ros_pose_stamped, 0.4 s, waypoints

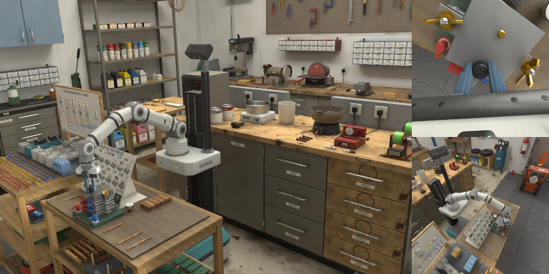R 741 101 170, 0 -1 -100, -55 84 0, 23. Base. Camera 1620 1737 954, -70 -65 -29, -67 74 -5
pose: {position: {x: 0.7412, y: 0.1009, z: 0.1699}, orientation: {x: 0.286, y: -0.958, z: 0.002, w: 0.003}}
gripper: {position: 0.0233}
base: {forward: 0.0000, left: 0.0000, turn_left: 0.000}

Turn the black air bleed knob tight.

pose: {position: {x: 0.7401, y: 0.1007, z: 0.1700}, orientation: {x: 0.278, y: -0.960, z: 0.002, w: 0.005}}
gripper: {position: 0.0564}
base: {forward: -0.0001, left: 0.0000, turn_left: 0.000}
